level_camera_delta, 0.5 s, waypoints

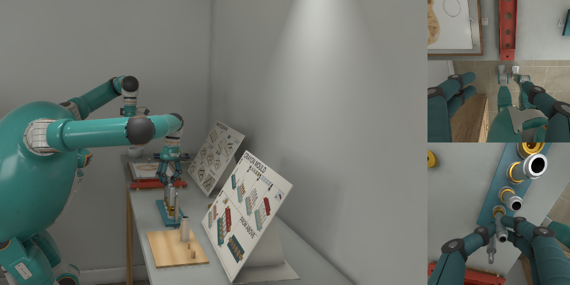R -154 473 1583, -6 100 -1, -75 -5 -66, 4, tips 0 -11 145, 12 11 146, -12 10 146. L -351 354 1825, 0 100 -1, 21 -1 -98, 70, tips 0 44 146, 12 -43 147, -12 -43 147. Camera 1392, 1 19 98, 100 -4 0

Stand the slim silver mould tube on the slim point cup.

R500512500500500500496t500509496i500493498m500492497 L500500500t500500500i500500500m500500500
